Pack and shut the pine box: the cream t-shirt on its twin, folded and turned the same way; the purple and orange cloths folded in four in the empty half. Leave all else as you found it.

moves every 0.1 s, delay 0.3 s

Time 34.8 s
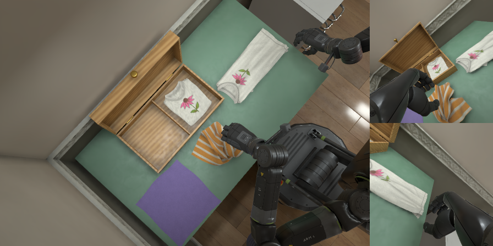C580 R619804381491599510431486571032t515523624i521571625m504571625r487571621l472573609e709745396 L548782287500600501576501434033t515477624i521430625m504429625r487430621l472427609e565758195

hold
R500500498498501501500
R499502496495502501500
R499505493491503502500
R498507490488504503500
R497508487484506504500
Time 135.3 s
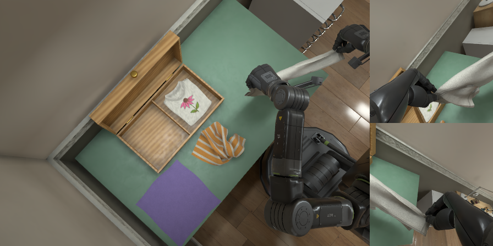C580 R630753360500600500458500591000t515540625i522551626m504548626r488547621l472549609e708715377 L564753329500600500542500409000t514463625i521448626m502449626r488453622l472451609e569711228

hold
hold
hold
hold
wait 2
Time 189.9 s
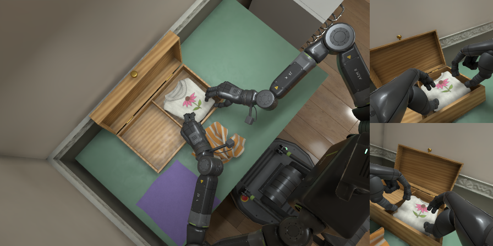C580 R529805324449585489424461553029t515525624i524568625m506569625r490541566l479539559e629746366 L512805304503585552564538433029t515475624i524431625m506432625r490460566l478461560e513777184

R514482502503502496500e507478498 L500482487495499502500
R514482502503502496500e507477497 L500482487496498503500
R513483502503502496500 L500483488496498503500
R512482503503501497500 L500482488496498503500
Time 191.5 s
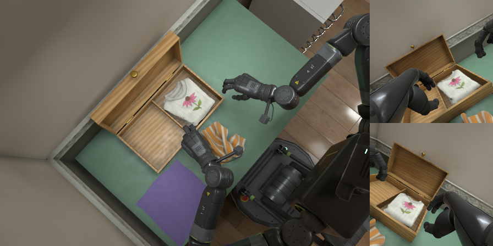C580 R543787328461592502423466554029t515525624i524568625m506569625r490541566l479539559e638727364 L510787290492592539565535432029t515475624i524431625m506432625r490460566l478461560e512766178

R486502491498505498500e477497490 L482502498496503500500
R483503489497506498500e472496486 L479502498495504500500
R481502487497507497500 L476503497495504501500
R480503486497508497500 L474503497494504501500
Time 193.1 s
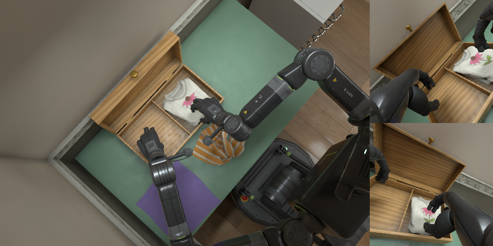C580 R512794307476597498447488584031t515524624i524570625m507570625r490541566l479539559e598732336 L471794284497599511546511412033t515477624i524429625m506430625r490460566l478461560e510762185

R497499497 L496498500499501501500
hold
R502498500
hold
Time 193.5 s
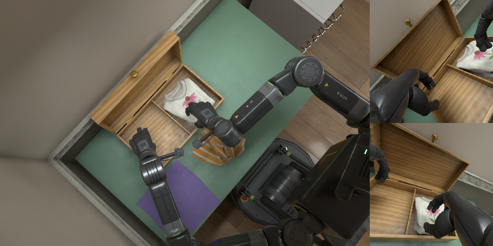C580 R509795305478598497451491587031t515524624i524570625m507570625r490541566l479539559e594737333 L466795283496600508544509411033t515477624i524429625m506430625r490460566l478461560e509762187

B500500501
B496498509
B489495524
B482490541
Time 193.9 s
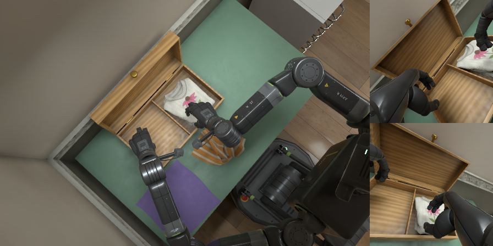C580 R509794305478597497451491587031t515524624i524570625m507570625r490541566l479539559e594737333 L466795283496600508544509411033t515477624i524429625m506430625r490460566l478461560e509762187

B476486555
L504496499500500500500 B472484565
B469483571
L500500501 B469483571
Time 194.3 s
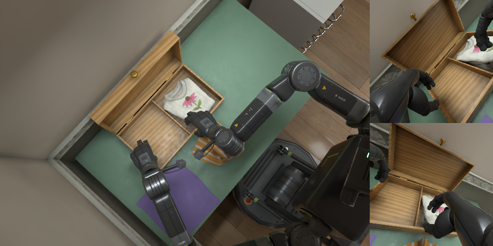C580 R510794290478597495442491581031t515524624i524570625m507570625r490541566l479539559e592737327 L470795264495600507553509416033t515477624i524429625m506430625r490460566l478461560e523762173

B471483567
B476486557
B482490543
B489494527
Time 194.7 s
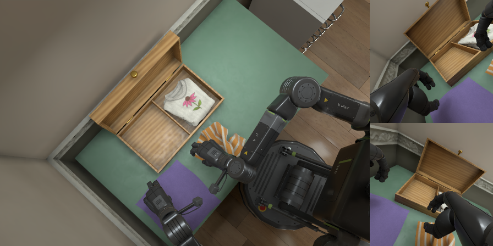C580 R518794261480597491427491568031t515524624i524570625m507570625r490541566l479539559e590737315 L483795228494600506569508428033t515477624i524429625m506430625r490460566l478461560e553762150

B495497511
hold
hold
hold
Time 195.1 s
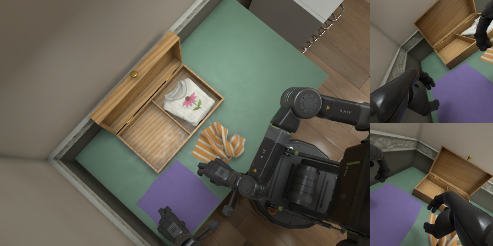C580 R522794250480597489421491561031t515524624i524570625m507570625r490541566l479539559e590737309 L491794214494600506575509434033t515477624i524429625m506430625r490460566l478461560e567762142

hold
hold
hold
hold
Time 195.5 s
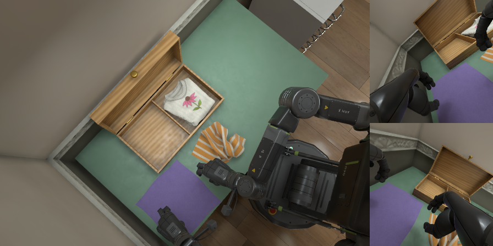C580 R522795251480597489422491562031t515524624i524570625m507570625r490541566l479539559e590737309 L491795215494600506575508434033t515477624i524429625m506430625r490460566l478461560e567762142

R500503499 L500502500
R499507498e497513498 L499506499
R497512496e495522496 L497512497499500499500
R495516495e494527493 L496516496
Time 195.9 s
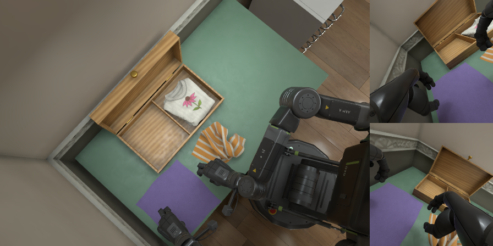C580 R522795250480597489422491562031t515524624i524570625m507570625r490541566l479539559e590737309 L491795214494600506575508434033t515477624i524429625m506430625r490460566l478461560e567762142

R493520493499500499500e495529492 L494519496499501499500
R493522492e495532489 L494522495499501499500
R492524491e496535487 L493524494498501499500
R492526491e498538486 L493525493498500499500
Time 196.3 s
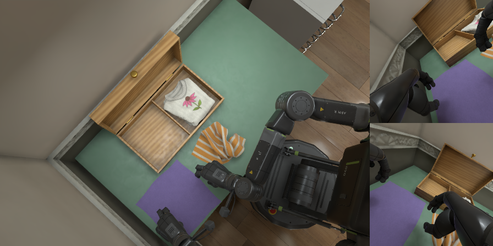C580 R520801248481598489422492561031t515524624i524570625m507570625r490541566l479539559e588747307 L489801213495600505575507434033t515477624i524429625m506430625r490460566l478461560e567764143

R492526490499499500500e499536485 L493525494498500499500
R492526491e501532484 L493525494
R494526493 L494526496499501499500
R496525496500500500500 L496524497
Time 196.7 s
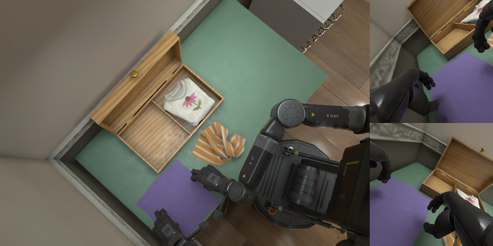C580 R516812244482598488421493561031t515524624i524570625m507570625r490541566l479539559e587761302 L485812210497600502574504433033t515477624i524429625m506430625r490460566l478461560e566767145

R499523498 L499523499
R500520500 L501520500
R501516501e503517497 L501515500
R502512501e503516497 L501511500
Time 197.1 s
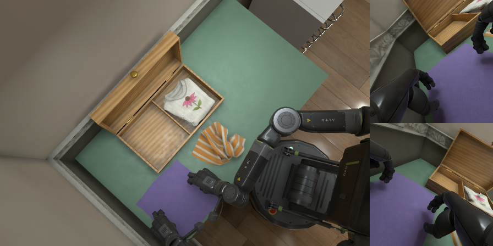C580 R514822242483598488421494561031t515524624i524570625m507570625r490541566l479539559e588769298 L483822208499600502574502433033t515477624i524429625m506430625r490460566l478461560e565771147

R502508501e502511497 L501507500
R501504501 L502504501
R501503500 L502503501
R501502500
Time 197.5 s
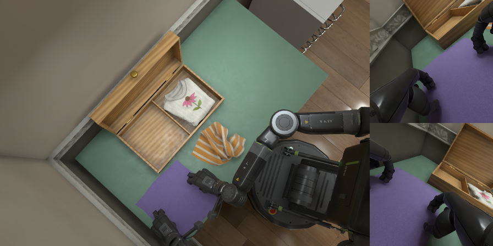C580 R514828242483598488421494561031t515524624i524570625m507570625r490541566l479539559e589775297 L483828208498600502574502433033t515477624i524429625m506430625r490460566l478461560e565773147

Rt501499500 L501501500
hold
hold
Rt501504500i500495500m500495500 Lt501495500i500505500m500505500
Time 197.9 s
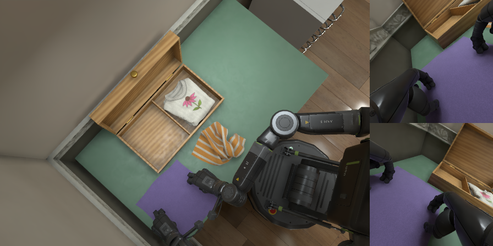C580 R514829242483598487421494561031t514524624i524570625m507570625r490541566l479539559e589775297 L483829208498600502574502433032t515477624i524429625m506430625r490460566l478461560e565774147

hold
Ri500495500m500495500 Li500505500m500505500
R501502501t500504500i500495500m500495500 Lt500496500i500505500m500505500
Ri500495500m500495500 Lt500496500i500505500m500505500
Rt500504500i500495500m500495500 Lt500496500i500505500m500505500
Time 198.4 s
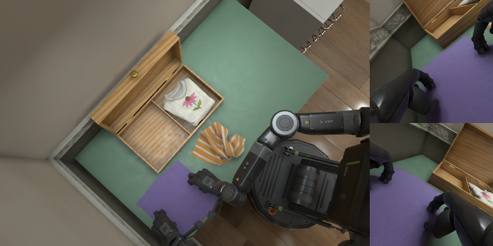C580 R514829242483598487421494561025t515526624i524565625m507566625r490541566l479539559e589775297 L483829208498600502574502433025t515474624i524434625m506435625r490460566l478461560e565774148

Rt500505500i500495500m500495500 Lt500495500i500505500m500505500
Rt500505500i500495500m500495500 Lt500495500i500505500m500505500
Rt500505500i500494500m500495500 Lt500494500i500506500m500505500
Rt500506500i500494500m500495500 Lt500494500i500506500m500505500
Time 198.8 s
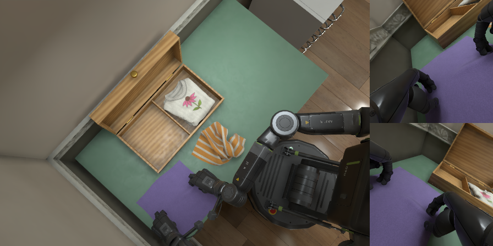C580 R514828241483598487421494561017t515528624i524559626m507560625r490541566l479539559e589775297 L483829208498600502574502433016t515472625i524441626m506441625r490460566l478461560e565774148

Rt500506500i500494500m500495500 Lt500494500i500506500m500505500
Rt500507500i500493499m500495500 Lt500493499i500506499m500505500
Rt500507499i499494498m500495500 Lt500493500i500506499m500505500
Rt499508499m500495500 Lt500493500m500505500
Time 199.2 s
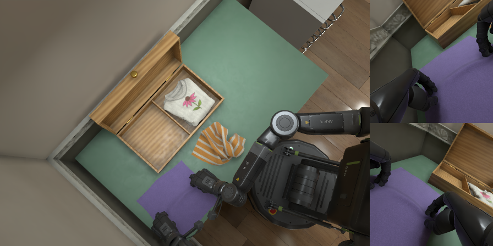C580 R514828242482598487421494561006t515533625i524553626m507554625r490541566l479539559e589775297 L483829208498600502574502433005t515467625i524447626m506447625r490460566l478461560e565774148

Rt499505499i499499500m499499500 Lt500494500
Rt501518494i497492497m499494497r500500499l500500499 Lt500491499
Rt503531487i495485494m498488493r500500497l501500497 Lt500490499
Rt504539480i493480491m498483490 Lt502483494i498506498m499507496r500500499l500500499
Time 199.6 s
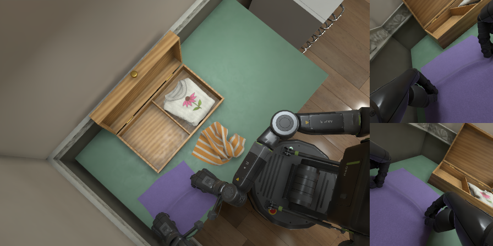C580 R514828242482598487421493561001t516534626i524550626m507550625r490541566l479539559e589775297 L483829208498600502574502433000t515462626i524453625m507452626r490460566l478461560e565774148

Rm497484490r500500497l501501497 Lt503468486i495512494m498513491r500500497l501500497
Rt504539480r500500497 Lt505458478i493517491m497518488
Rm498484490l500500498 Lt504461479r500500497l501499497
Rr500500497l500500498 Lt504464480i492515492r500500497l501500498
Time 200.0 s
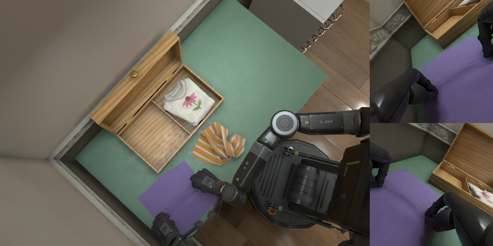C580 R514828242482598487421493561000t516536625i525550625m507549625r490541562l479539556e589775297 L483829208498600502574502433000t516458625i525453625m507453625r490460565l478461559e565774148

Rl500501498 Li493516491l500500498
Rr500501497l500501498 Lr500500497l500500498
Rl500501498 Ll500500498
Rr500501498 Li493517491r500499497l500499498
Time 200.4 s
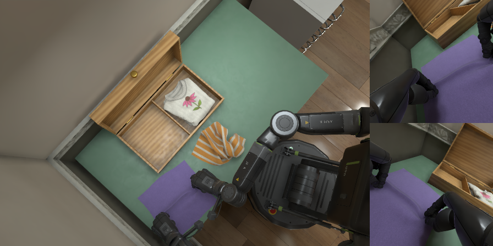C580 R513828241482598487421493561000t516536625i525549625m506549625r490541559l479540553e589775297 L483829209498600502574502433000t516455625i525453625m506455624r490460561l479460555e565774148

Rl500501499 Ll500499498
Rr500501499 Lr500499498l500499498
Lr500499498
Rr500501499 Ll500499499
Lr500498499
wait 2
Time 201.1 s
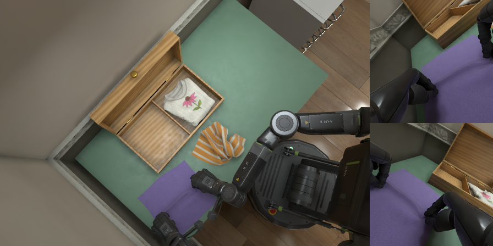C580 R513828241482598487421493561000t515536625i525549625m506549625r490543556l478542551e589775297 L483829209498600502574502433000t516455625i525453625m506455624r490457556l478458551e565774148

hold
R502498502 L501495500
R502492502 L501490500
R502486501 L500484500
R502481500 L501481500
R502480501 L502479500
R502481501 L502481501
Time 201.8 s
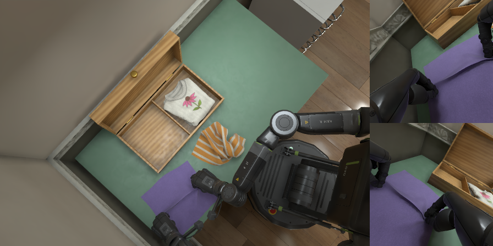C580 R513827242483598487421494561000t514538625i524547625m505549624r490543556l478542551e589774298 L483827208499600502574502433000t516455625i525453625m506455624r490457556l478458551e565773147

R501484501 L501483501t499501500i499498501m501494501r500500501
R501486501 L501486501t499502500i499497501r500502504l501502503
R501491501 L501490501r500502506l501502505
Lt499500499m500496502r500502506l501502506
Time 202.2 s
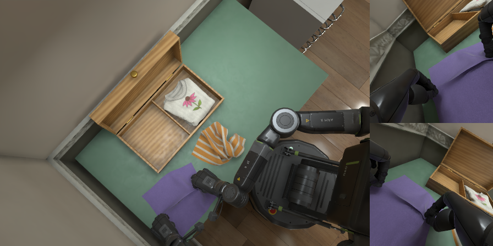C580 R514820242483598487421494561000t514538625i524547625m505549624r490543556l478542551e588771298 L483820208498600502574502433000t516455625i525453625m506455624r490457556l478458551e565770146

Lt500497498i499502499m499497501r500501503l500500503
Lt500499499i500501499m499496502
L501499500t500500499
Li500499500
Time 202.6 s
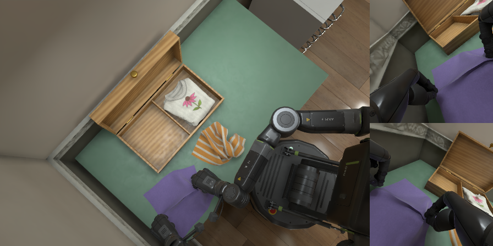C580 R514817242483598488421494561000t514538624i524547625m505549624r490543556l478542551e588770299 L483817208498600502574502433000t516455624i524449626m506454623r490459562l479461557e565770146

Lt500500499i500499500
Lt500499499
Li501499500m499495502r500499499l501500499
L501500501t499503500i502493502m499491503r500499500l501500500
L501502502t499516501i503483502m499482504r500500502l500500501
L501504503500501500500t499527501i502474502m498473504r500501503l500501502
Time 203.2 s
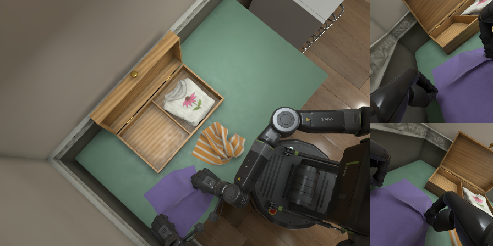C580 R514817242483598488421494561000t514538624i524547625m505549624r490543556l478542551e588770298 L483817208498600502574502433000t515456623i524451625m505454623r490460563l478460557e565770146

L502505504t500525500i501479500m501477500r500501503l500501502
L502505504500501500500t500515500i500484499m501485499
L501505503t500505500i498494498m502494499l500500501
L501505503500501500500
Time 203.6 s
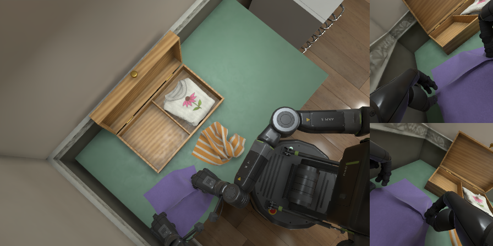C580 R514817242483598488421494561000t514538624i524547625m505549624r490543556l478542551e588770298 L483818209498600502573502432030t514476624i527431628m503431627r490460565l479461558e565770147

L501505503m501500500
L501505503500502500500i499501500e498500503
L501505503t500499500
L501505503m501501499
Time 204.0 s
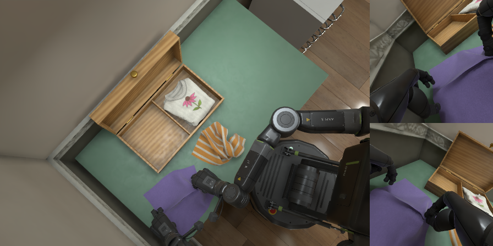C580 R514817242483598488421494561000t514538624i524547625m505549624r490543556l478542551e588770298 L483821210499600502573502431049t514485624i525421626m505421626r490460566l478461559e565772148

L501505503500501501500
L501505502
L501505502
L501504502
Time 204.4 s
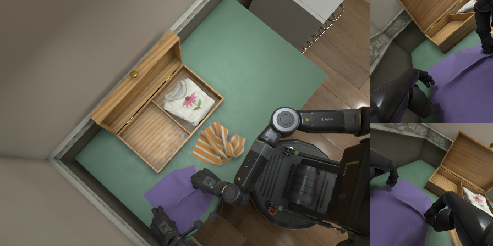C580 R514817242483598488421494561000t514538624i524547625m505549624r490543556l478542551e588770299 L483824211499600502572502430047t515484624i524422626m506422625r490460566l478461559e564772149

L502504502
L502503501
hold
hold
